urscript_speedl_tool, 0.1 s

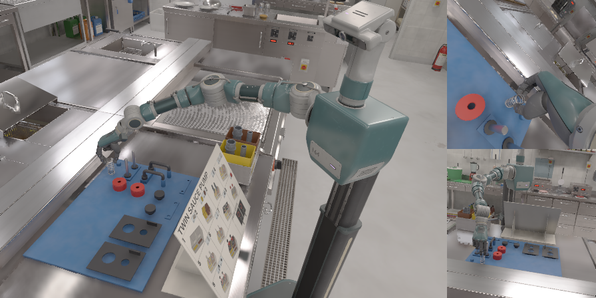R -392 815 1056, -1 100 0, -100 -1 -3, 21, tips 15 29 125, 24 64 126, 6 65 125, -10 40 62, -21 39 57. Base. Camera 892, 5 57 82, 100 -8 0

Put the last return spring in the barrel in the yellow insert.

speedl(in_tool([0.000, 0.000, 0.000, 0.00, 0.00, 0.00]), a=5)
rq_move(239)
set_thumb([0.000, 0.000, 0.000])
set_index([0.000, 0.000, 0.000])
set_middle([0.000, 0.000, 0.000])
set_ring([0.000, -0.001, -0.014])
set_little([0.000, 0.000, 0.000])
set_base([0.000, 0.000, 0.00])
